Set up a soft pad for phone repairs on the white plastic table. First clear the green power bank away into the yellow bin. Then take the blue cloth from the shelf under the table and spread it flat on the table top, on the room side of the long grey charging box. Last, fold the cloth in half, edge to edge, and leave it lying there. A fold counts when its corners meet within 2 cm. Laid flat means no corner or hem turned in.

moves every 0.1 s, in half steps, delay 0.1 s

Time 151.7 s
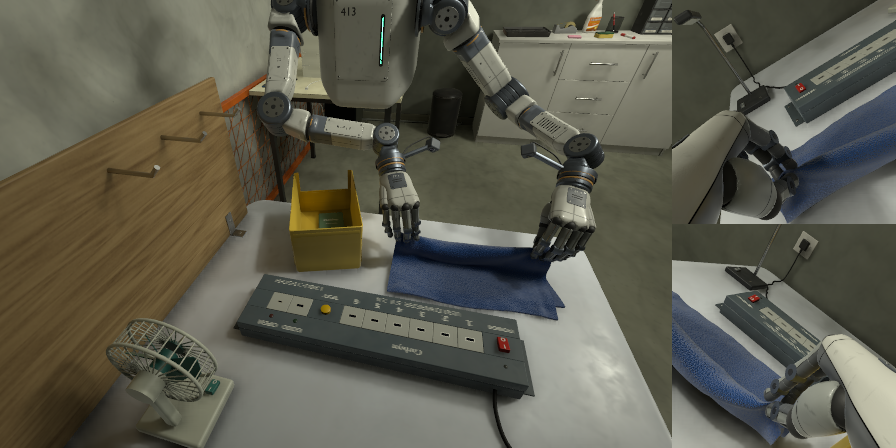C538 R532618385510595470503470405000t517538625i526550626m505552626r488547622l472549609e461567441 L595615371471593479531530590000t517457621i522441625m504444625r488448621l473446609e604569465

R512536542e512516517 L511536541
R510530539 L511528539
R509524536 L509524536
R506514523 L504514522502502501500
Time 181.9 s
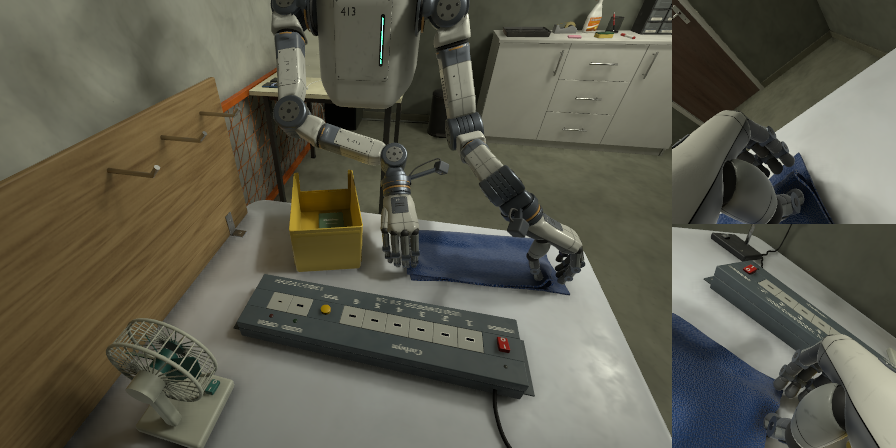C538 R531627379508597477490478403024t515527624i521567625m504566625r488567622l472569609e470569442 L601625361510599490405513529024t515473624i521434625m504434625r487433622l472431609e574581443

hold
hold
L500500500500500500500
Lt500495500i500505500m500505500r500505500l500505500
hold
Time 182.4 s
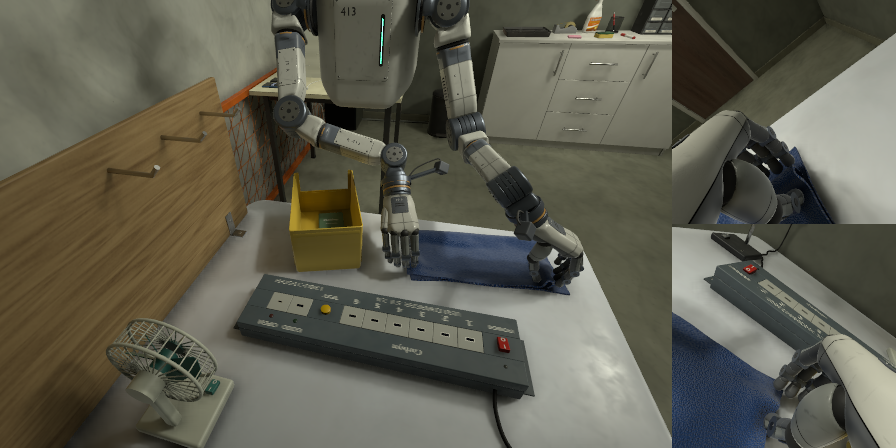C538 R531627379508597477490478403024t515527624i521567625m504566625r488567622l472569609e470569442 L601626362507599492405509530023t515472624i521434625m504434625r487433622l472431609e575581442

Li500505500m500505500r500505500l500506500
Lt500496500i500506500m500505500r500505500l500506500
Li500505500m500505500r500505500l500506500
Lt500496500i500506500m500505500r500505500l500506500
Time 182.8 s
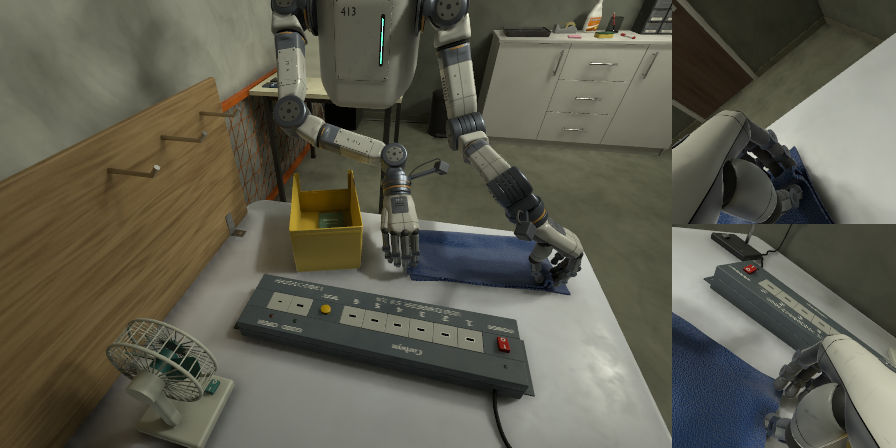C538 R531627379508597477490478403024t515527624i521567625m504566625r488567622l472569609e470569442 L601626362507599492405509530011t515467624i521441626m504441625r487440622l472439609e575581442

Lt500496500i500506500m500505500r500505500l500506500
Lt500495500i500506500m500505500r500505500l500506500
Lt500494500i500508499m500505500r500505500l500506500
Lt500493500i500509498m500506500r500506500l501505500
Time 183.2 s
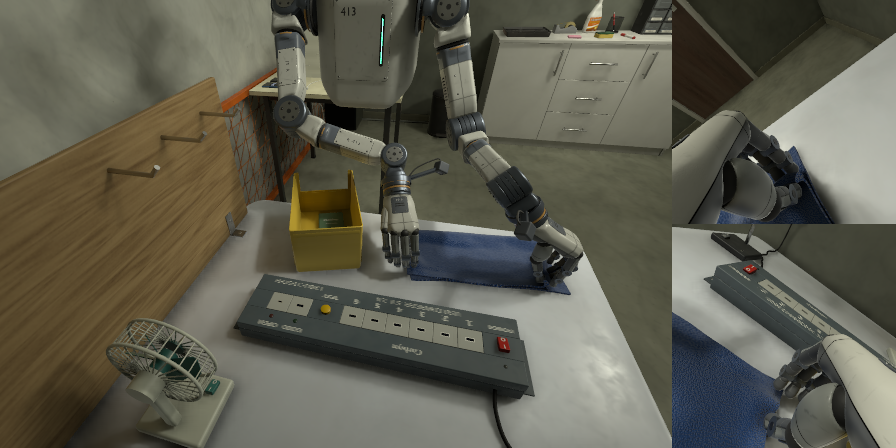C538 R531627379508597477490478403024t515527624i521567625m504566625r488567622l472569609e470569442 L601626362507599492405509530006t515466625i521445627m504446626r487445622l472446609e575581442

Lt501497499i500506498m500506499r500506500
Lt502491498i499506498m500503499
Lt502485496i499507498m501504498
Lt503480495i499509497m501504498
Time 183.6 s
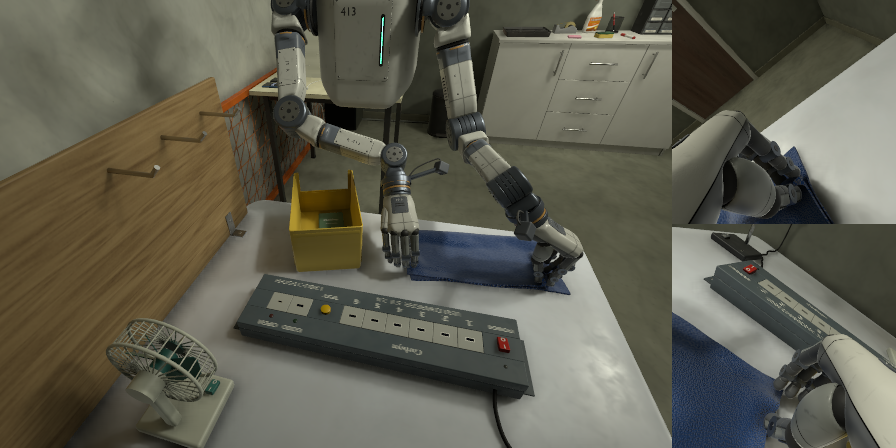C538 R531627379508597477490478403024t515527624i521567625m504566625r488567622l472569609e470569442 L601626362507599492405509530003t513468626i521450626m503449626r487452622l473451610e575581442

Lt503480494m501505497
hold
hold
L495490502496500491500
L490478506491500482500
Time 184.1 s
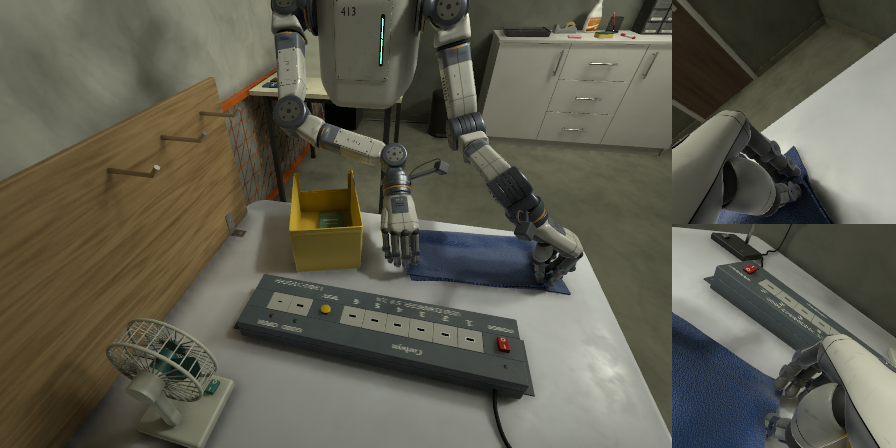C538 R531627379508597477490478403024t515527624i521567625m504566625r488567622l472569609e470569442 L601626362508599492405510530002t513465626i522449626m504448626r487453622l473451609e574581443

L487476507488498478500
L490476506487498478500
L492478507486498475500i498510496
L492478507485496472500
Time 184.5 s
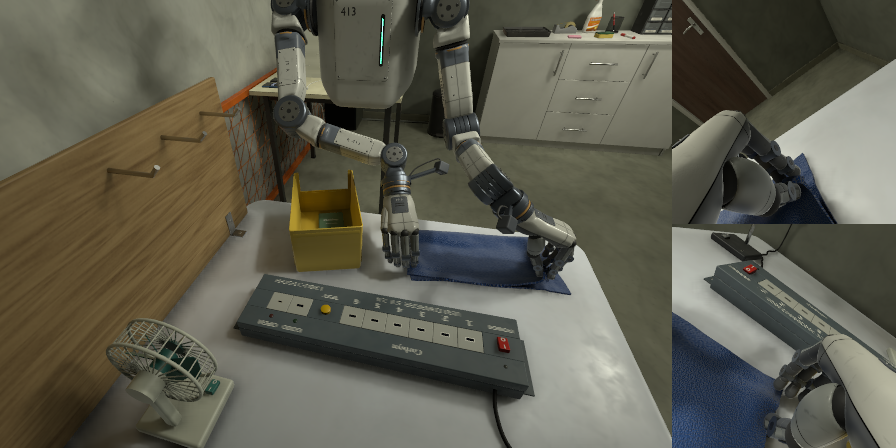C538 R531627379508597477490478403024t515527624i521567625m504566625r488567622l472569609e470569442 L600621363522596484407525528002t513465626i522449626m504448627r487453622l473451609e573582446

L492478507484496470500
L493480505485496472500
L495488502490498484500
hold
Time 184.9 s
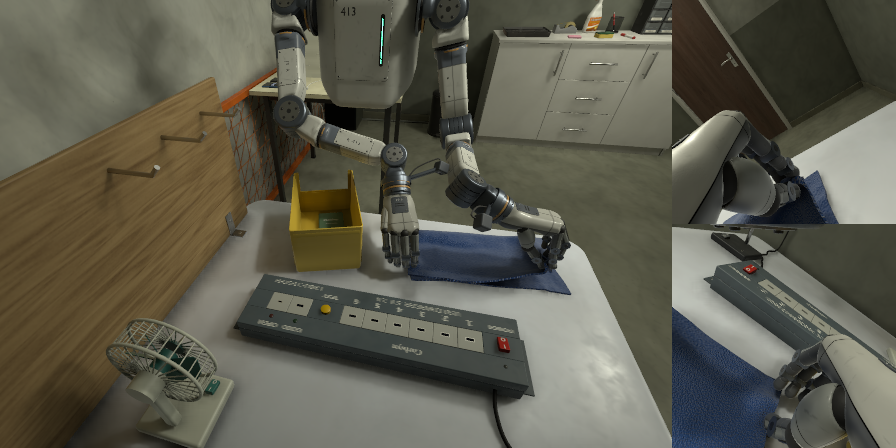C538 R531627379508597477490478403024t515527624i521567625m504566625r488567622l472569609e470569442 L599616364542587474414547521002t513465626i521449626m504447627r487453622l473451609e571584449

hold
hold
hold
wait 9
L503502499499498493500l499500500
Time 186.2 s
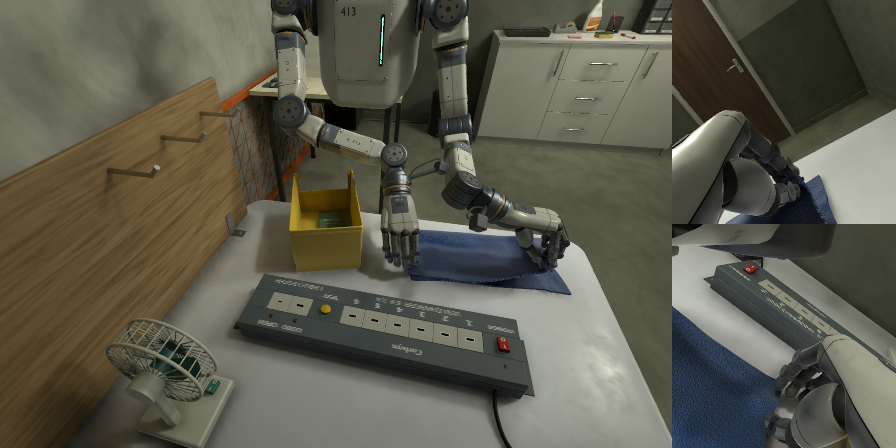C538 R531627379508597477490478403024t515527624i521567625m504566625r488567622l472569609e470569442 L598615364543586473415549520002t513465626i521449626m504447627r487453622l473451609e571584449

L504504496497498487500t503490496i500502499m500500498r499493501l498494501
L503504495496498487500t502505499i501488502m500488500r499484501l497482501
L503504495496498487500t502514499i500480501m500484499r500476500l500476500
Lt503516499i500478500m500481499r500482500
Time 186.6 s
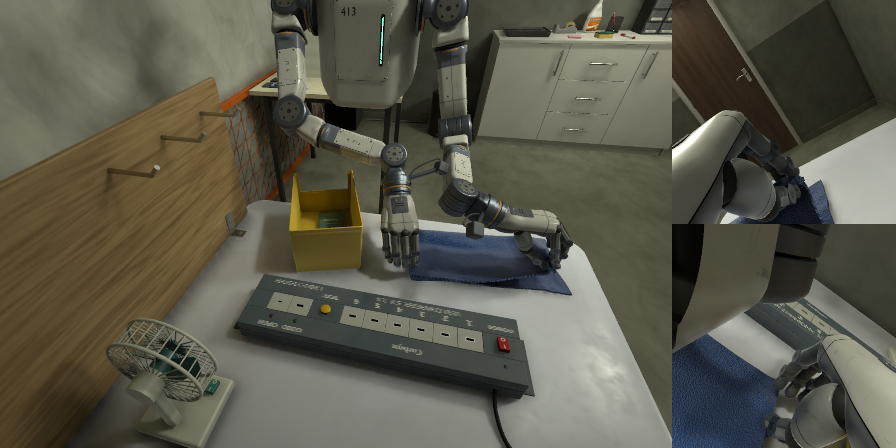C538 R531627379508597477490478403024t515527624i521567625m504566625r488567622l472569609e470569442 L600616363552581472420558517016t514470625i521441628m504438626r486438623l470435611e570583447

Li499483498r501492499
Lt500505500i500492498r501494499l501495499
hold
hold
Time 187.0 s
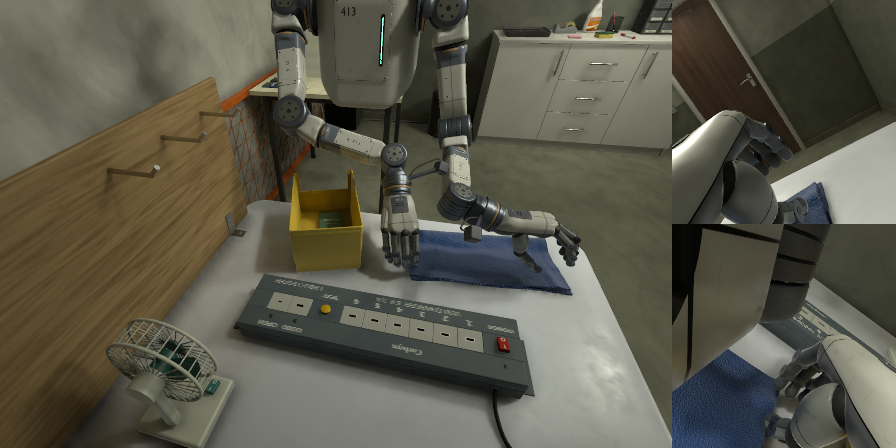C538 R531627379508597477490478403024t515527624i521567625m504566625r488567622l472569609e470569442 L600616363553580472420558517041t515481624i521425626m504425625r488427622l472425609e570583447

Lr500499500
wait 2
L508490502501512507500
L517480506501524516500
L521474508499530520500e560494550
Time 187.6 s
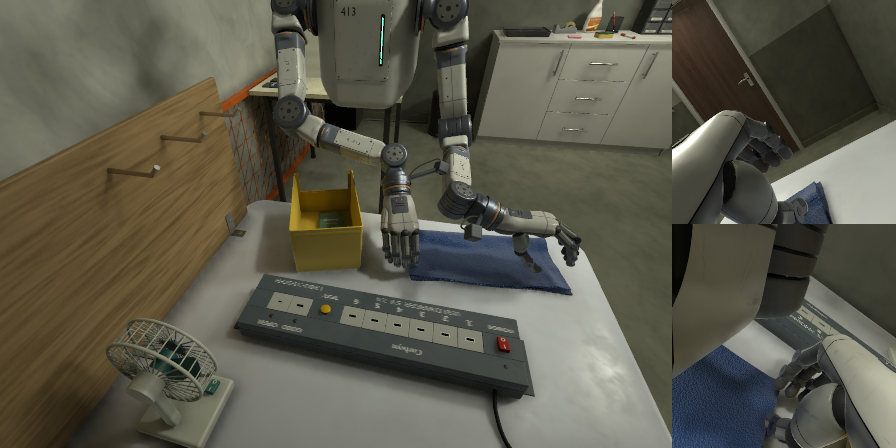C538 R531627379508597477490478403024t515527624i521567625m504566625r488567622l472569609e470569442 L601615363548582469419555522041t515481625i521425625m504425625r488425622l473423609e574584452

L519474507500530518500
L517474511501530516500
R502498501t500495500i500505500m500505500r500505500l500505500 L516476513502532514500
R503480504493498501500 L514476516500534509500
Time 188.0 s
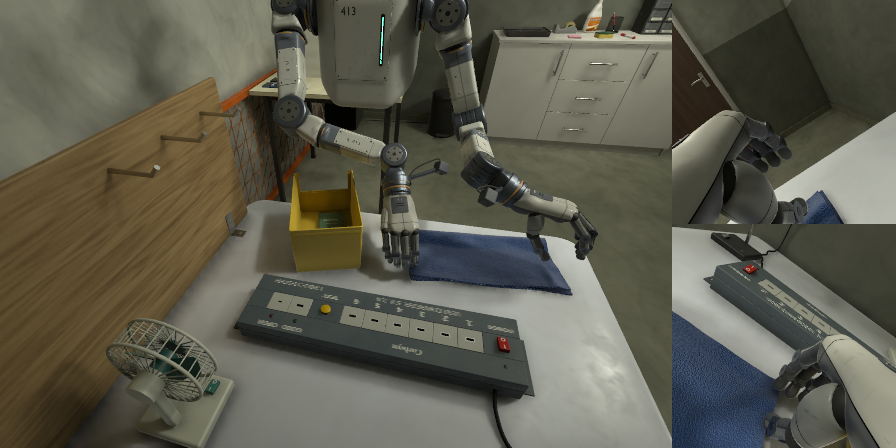C538 R531627379508597477490478403024t515527624i521567625m504566625r488567622l472569609e470569442 L604609365528588461420544541041t515481625i521425625m504425625r488425622l473423609e587580462

R506462505487494500500t500494500i500505500m500506500r500505500l500505500 L513478518500534504500
R525458513480490499500t500494500i500505500m500506500r500505500l500505500e495508509 L514478521500534504500
R543462517476488499500m500504500e512518520 L513478522502534505500
R533476514484492501500e513516518 L513478522502534505500
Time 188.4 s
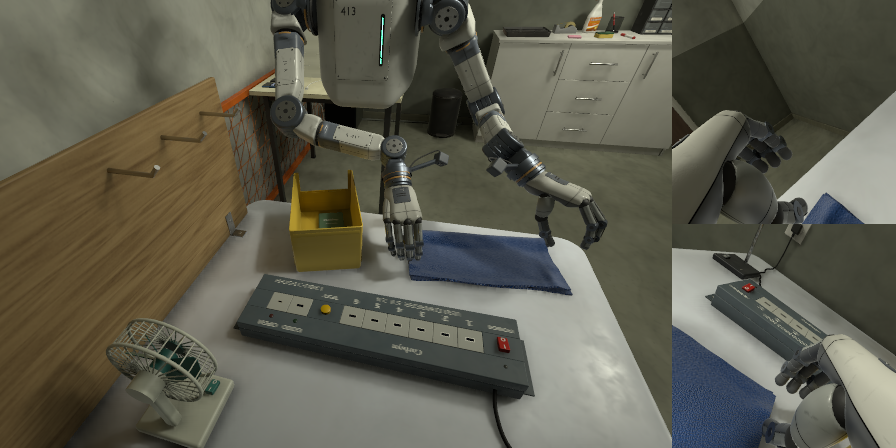C538 R534621380509595469494469405037t515521624i521573625m504573625r487573622l472575609e468569443 L606605368515589456430541558041t515481625i521425625m504425625r488425622l473423609e597574471

R513490505 L512478522500536504500
L512478522500536504500
L512480520502534505500
L512480520502534505500
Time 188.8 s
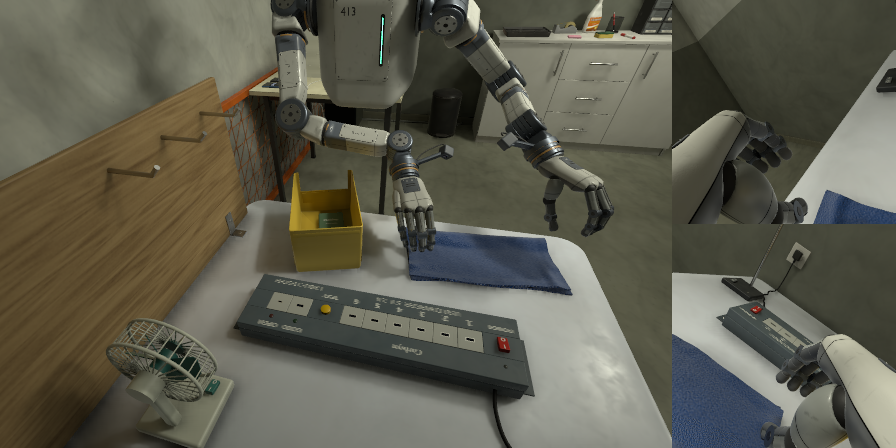C538 R539617381510592463498463407042t515518624i521575625m504575625r487576622l472577609e471571445 L608600374498589455448538577041t515481625i521425625m504425625r488425622l473423609e613557481

R498502499 L511480519500532504500
L507486513498520504500
hold
hold
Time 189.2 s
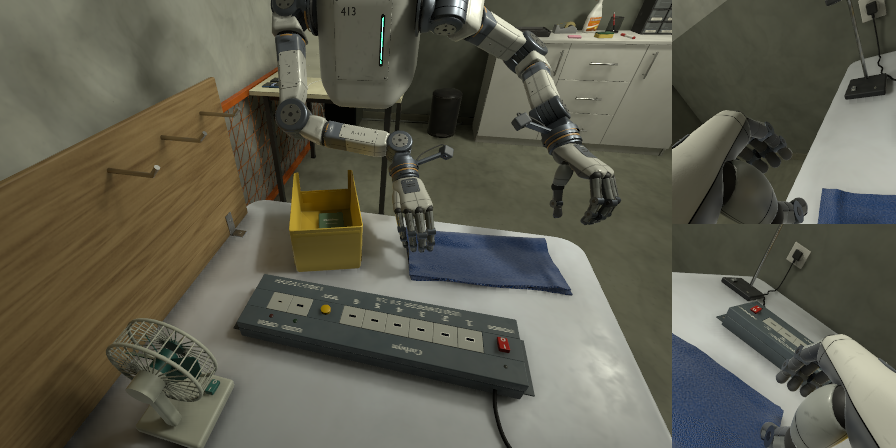C538 R538618381510592463498463407042t515518624i521575625m504575625r487576622l472577609e470571445 L609596377487589456463536585041t515481625i521425625m504425625r488425622l473423609e618546484

hold
R504518497508498502500 L500500500
R505536494518498505500
R505540494520500505500
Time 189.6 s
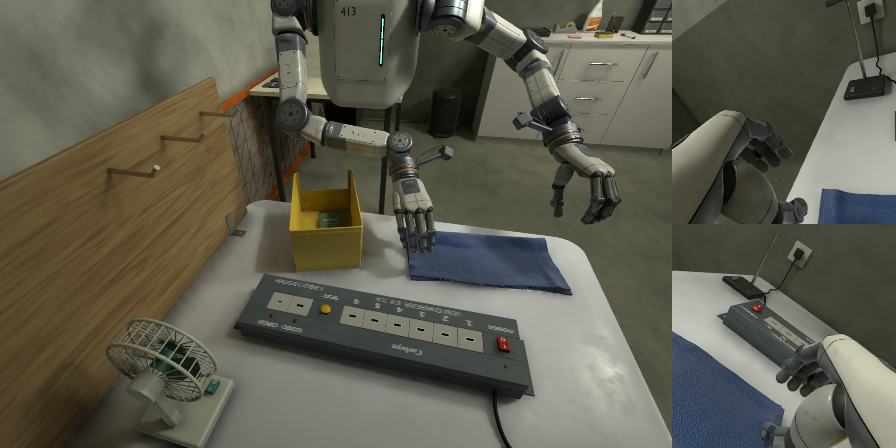C538 R539619381510593465499465406042t515518624i521575625m504575625r487576622l472577609e471571445 L610596377487589456462537585041t515481625i521425625m504425625r488425622l473423609e618546484

R504534497514500503500
R503524499508500502500
R500518500
hold
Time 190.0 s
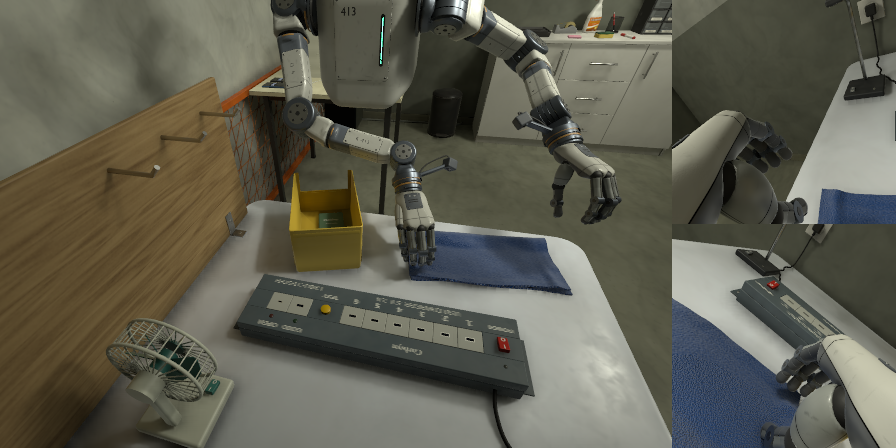C538 R539627380507597476499476403042t515518624i521575625m504575625r487576622l472577609e476570445 L609596377487589456462537585041t515481625i521425625m504425625r488425622l473423609e618546484

R500504500
hold
hold
R492500503
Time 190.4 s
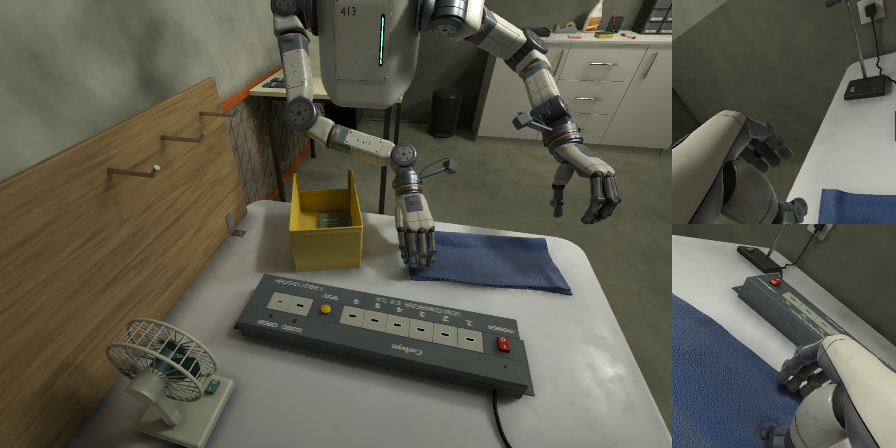C538 R539628380507597476499476403042t515518624i521575625m504575625r487576622l472577609e476571445 L610596377487589456462537585041t515481625i521425625m504425625r488425622l473423609e618546484

R482502504
R478502504
R479500505
R478502504
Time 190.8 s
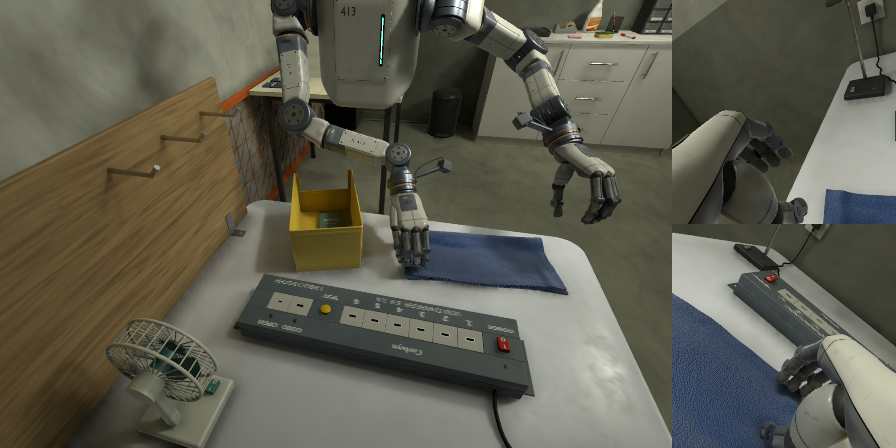C538 R536628381507597476499476403041t516519624i521575625m504575625r487576622l472577609e473571445 L610596377487589456462537585041t515481625i521425625m504425625r488425622l473423609e618546484

R478502504t499499500
R478500504t498499500
R479500505e479498498
R487502503t498498501
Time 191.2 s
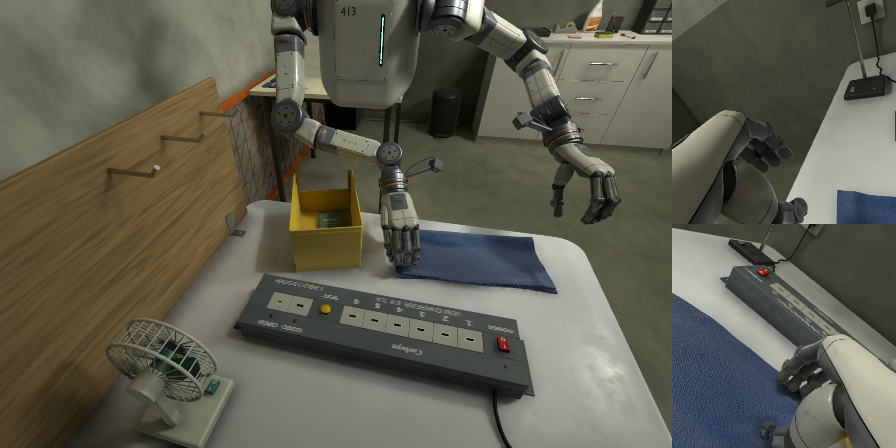C538 R531628383507597476499476403041t515519624i521575625m504575625r487576622l472577609e467572446 L610596377487589456462537585041t515481625i521425625m504425625r488425622l473423609e618546484

hold
hold
hold
R499470502490500497500
R497438505483500494500
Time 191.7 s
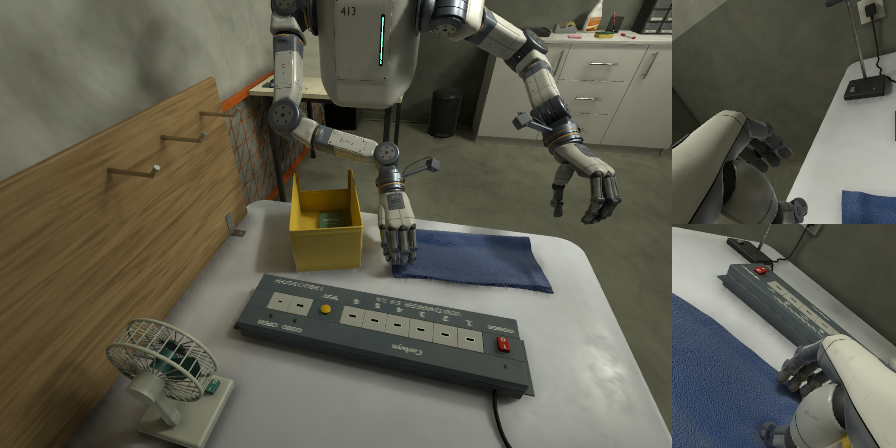C538 R530627383507597475499475403042t515519625i521575625m504575625r487576622l472577609e465572446 L610596377487589456462536585041t515481625i521425625m504425625r488425622l473423609e618546484

R500414513485504490500e473496500
R503406521495510488500t501501499e480494495
R503400529503512486500e490494493
R503404530505512485500e498494495
